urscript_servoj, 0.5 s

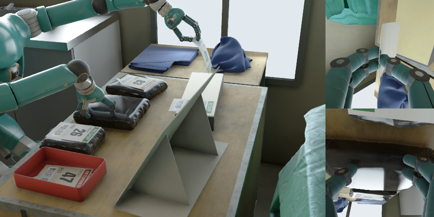R joints 101 64 -56 94 105 -73 -138, 564 -89 65, -2 52 -86, -99 -13 -6, 70, tips 0 -44 145, 12 43 146, -12 42 146. L joints 123 65 -70 66 -111 61 -144, 815 297 230, 74 3 -67, -67 -3 -74, 0, tips 0 6 145, 12 -6 146, -12 -6 146. Torso joints 284. Base. Camera 1161 -1232 713, -27 85 -45, 96 29 -3
servoj([1.7561, 1.1127, -0.9806, 1.6385, 1.8384, -1.2734, -2.4158]) # right
rq_move(113) # right
set_thumb([0.000, -0.044, 0.145]) # right
set_index([0.012, 0.043, 0.146]) # right
set_middle([-0.012, 0.042, 0.146]) # right
servoj([2.1429, 1.1430, -1.2252, 1.1485, -1.9414, 1.0628, -2.5117]) # left
rq_move(255) # left
set_thumb([0.000, 0.006, 0.145]) # left
set_index([0.012, -0.006, 0.146]) # left
set_middle([-0.012, -0.006, 0.146]) # left
set_torso([0.284])
set_base([0.000, 0.000, 0.0000])

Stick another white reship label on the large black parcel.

servoj([1.7377, 1.0991, -1.0030, 1.6380, 1.8067, -1.2541, -2.4074]) # right
rq_move(111) # right
set_thumb([0.000, -0.045, 0.146]) # right
set_index([0.012, 0.038, 0.147]) # right
set_middle([-0.012, 0.047, 0.147]) # right
servoj([2.1606, 1.1388, -1.2319, 1.2495, -1.9569, 1.1352, -2.4227]) # left
set_thumb([0.000, -0.006, 0.138]) # left
set_index([0.012, 0.003, 0.142]) # left
set_middle([-0.012, 0.003, 0.141]) # left
set_base([0.000, 0.000, -0.0002])
